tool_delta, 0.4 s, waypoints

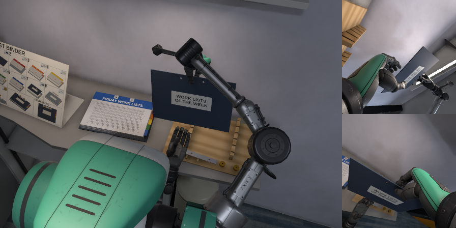R 111 760 776, 8 100 -4, 32 1 95, 0, tips 14 40 124, 23 51 125, 4 52 124, -10 42 56, -22 42 51. L 75 995 708, 17 -98 13, -19 -16 -97, 42, tips 15 -18 125, 21 -75 125, 4 -75 125, -12 -76 121, -27 -78 109. Base. Camera 2050, 4 77 63, 100 -5 0

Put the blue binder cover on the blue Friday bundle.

R509456491506497501500t507536480i496481491m500484490r500500500l500500500 L500500500500500500500t500500500r500500500l500500500
